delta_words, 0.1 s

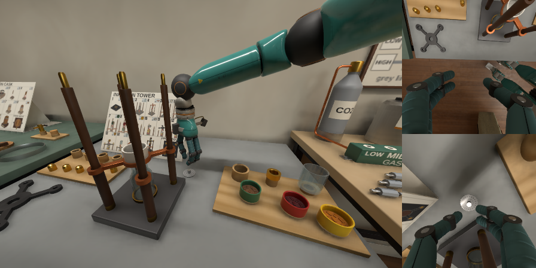R -47 261 404, 1 100 -1, 63 -1 -77, 24, tips 0 -21 146, 12 20 146, -12 20 147. L -330 11 139, -1 100 0, 97 1 -22, 51, tips 0 35 146, 12 -34 147, -12 -33 147. Base. Head -41 23. Camera 1073, 0 39 92, 100 0 0

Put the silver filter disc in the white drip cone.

R down 21 ccw 1 open 1t500500500i500500501m500500500 L right 0 open 1t500500500i500501500m500500500 B500500500
